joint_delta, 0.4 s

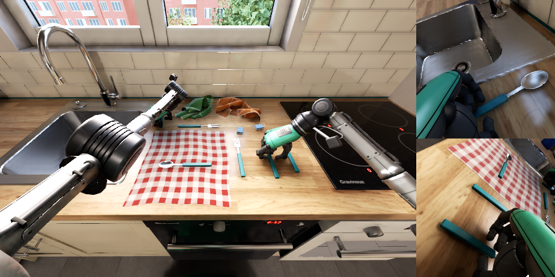R joints 40 45 -30 90 88 -88 -65, 475 -221 152, 0 -1 -100, 0 100 -1, 14, tips 18 26 106, 17 68 107, 6 43 74, -10 40 66, -21 39 60. L joints 76 -5 -34 16 -9 -81 120, 710 214 147, 36 -2 -93, 6 -100 4, 14, tips 17 -26 106, 17 -67 108, 6 -43 74, -9 -41 66, -22 -39 60. Torso joints 290. Base. Head 0 39. Camera 120 0 590, 73 0 -69, 0 -100 0

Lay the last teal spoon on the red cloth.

R495497493497489509495500t500500500i500500500m500500500r500500500l500500499 L506496500485500507501501t500500500i500499500m500500500r500500500l500500500 B500500500 E501500
